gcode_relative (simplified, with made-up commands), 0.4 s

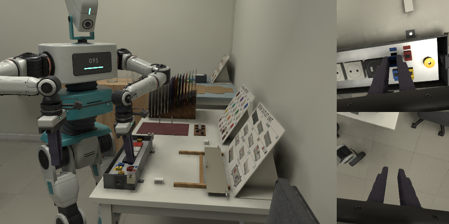R 375 -326 148, 0 0 -100, 67 -74 0, 23. L 427 -37 78, 3 13 -99, 58 -81 -9, 17. Base. Camera 1283 -778 579, -64 72 -26, 75 66 1

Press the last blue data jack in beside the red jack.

T2 G91 G1 X-0.2 Y-0.2 Z-2.8 A0.0 B0.0 C0.0 S0.0
